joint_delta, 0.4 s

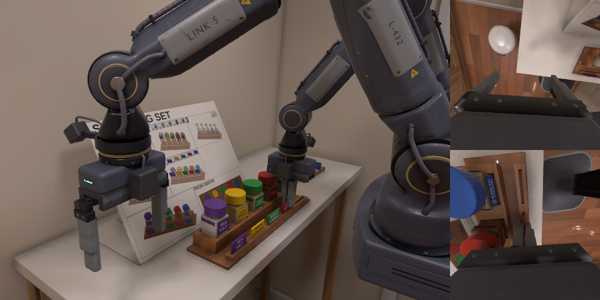R joints -68 62 -40 110 36 35 102, 351 32 44, 0 0 -100, -100 5 0, 3. L joints 8 27 -42 87 4 57 -46, 398 516 157, 0 0 -100, 0 -100 0, 110. Torso joints 576. Base. Camera 59 808 427, 51 -81 -29, -84 -54 3

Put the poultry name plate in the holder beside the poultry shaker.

R505503504500502495497497 L500500500500500500500500 B500500500
